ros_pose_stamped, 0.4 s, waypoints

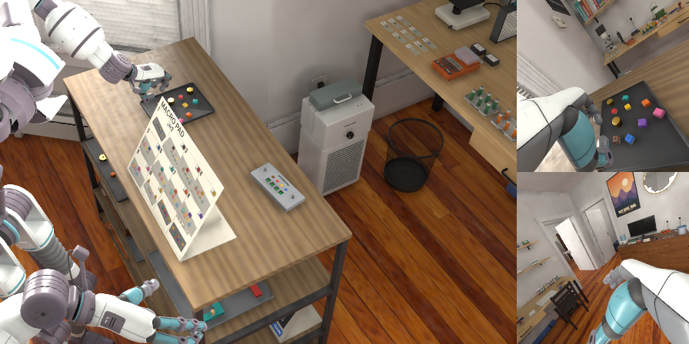R 653 -322 511, 41 70 -58, 88 -48 4, 119, tips 21 -14 152, 30 130 154, 6 130 155. L 136 692 56, 1 16 -99, -44 -88 -15, 14, tips 24 -34 133, 26 -82 135, 9 -54 93. Base. Camera 990 -926 1702, -18 63 -75, 95 30 2
right_pose: {position: {x: 0.6532, y: -0.3221, z: 0.5112}, orientation: {x: -0.761, y: -0.461, z: -0.401, w: 0.218}}
right_gripper: {position: 0.1190}
right_thumb: {thumb_x: 0.0213, thumb_y: -0.0136, thumb_z: 0.1519}
right_index: {index_x: 0.0299, index_y: 0.1296, index_z: 0.1536}
right_middle: {middle_x: 0.0058, middle_y: 0.1302, middle_z: 0.1545}
left_pose: {position: {x: 0.1362, y: 0.6921, z: 0.0561}, orientation: {x: -0.971, y: 0.227, z: 0.014, w: 0.078}}
left_gripper: {position: 0.0137}
left_thumb: {thumb_x: 0.0244, thumb_y: -0.0342, thumb_z: 0.1330}
left_index: {index_x: 0.0258, index_y: -0.0823, index_z: 0.1350}
left_middle: {middle_x: 0.0086, middle_y: -0.0542, middle_z: 0.0926}
base: {forward: 0.0000, left: 0.0000, turn_left: 0.000}

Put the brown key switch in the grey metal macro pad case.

right_pose: {position: {x: 0.6530, y: -0.3220, z: 0.5113}, orientation: {x: -0.761, y: -0.461, z: -0.401, w: 0.218}}
right_thumb: {thumb_x: 0.0212, thumb_y: -0.0135, thumb_z: 0.1519}
left_pose: {position: {x: 0.1327, y: 0.6787, z: 0.0316}, orientation: {x: -0.988, y: 0.151, z: -0.009, w: 0.039}}
left_gripper: {position: 0.0140}
left_thumb: {thumb_x: 0.0244, thumb_y: -0.0341, thumb_z: 0.1330}
left_index: {index_x: 0.0258, index_y: -0.0824, index_z: 0.1350}
left_middle: {middle_x: 0.0086, middle_y: -0.0543, middle_z: 0.0926}
base: {forward: 0.0000, left: -0.0002, turn_left: 0.000}
